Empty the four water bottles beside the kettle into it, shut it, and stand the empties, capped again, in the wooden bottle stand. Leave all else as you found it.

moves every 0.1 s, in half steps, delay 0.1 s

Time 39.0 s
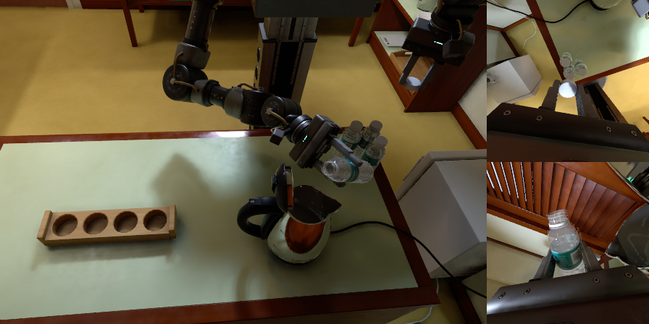C553 R563628339558494419452578460044e469649425 L601612389499600500412500548031e652525421

R515514546483492528500
R516516552481492530500e479498508
R517518555479492531500e481498507
R517520555478492533500e484500509
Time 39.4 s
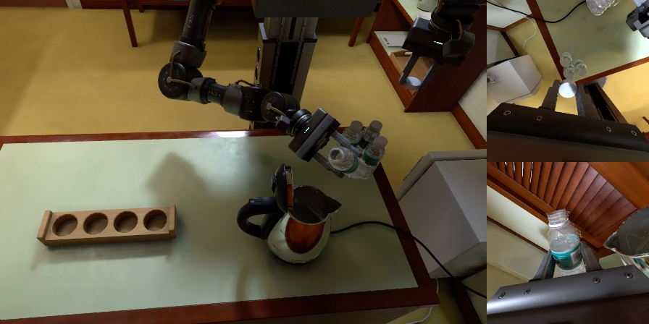C553 R566631348563496422441563449044e465648427 L601612389499600500412500548031e652525421

R517520555478492533500e487502512
R517518555480490532500e489504511
R519520555480490532500e491504511 L498500499
R517520555480492532500 L484504494500496500500
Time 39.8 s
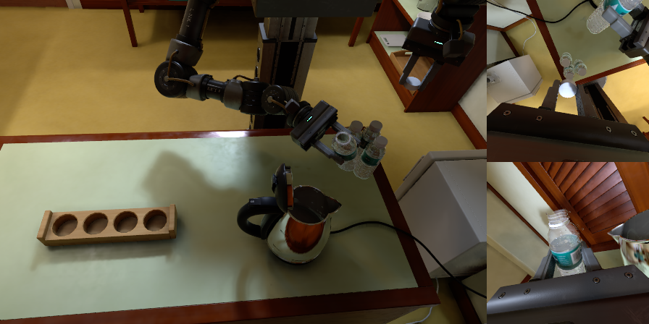C553 R570636360568500427432538437044e462649430 L601612389499600500412500548031e652525421

R517520555480492532500 L466510489500488500500
R517520553480492532500 L436518478500478500500
R513518548481492530500 L412526468500470500500
R510514537485494523500 L401530463499466498500
